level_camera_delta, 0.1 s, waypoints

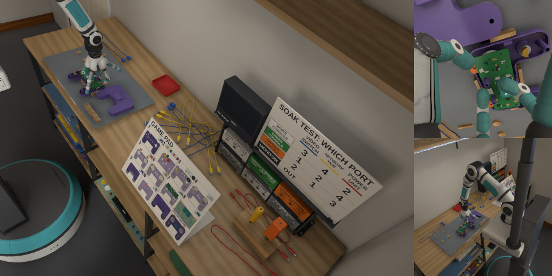R -366 1094 1171, 1 100 -1, -84 2 53, 42, tips 0 -29 133, 113 -36 129, 17 23 133, -17 23 133, -112 -36 129. Base. Camera 1983, 13 78 62, 99 -17 0

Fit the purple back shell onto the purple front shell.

R535500479500572500499t500500500i500500500m500500500r500500500l501500500 B500500500
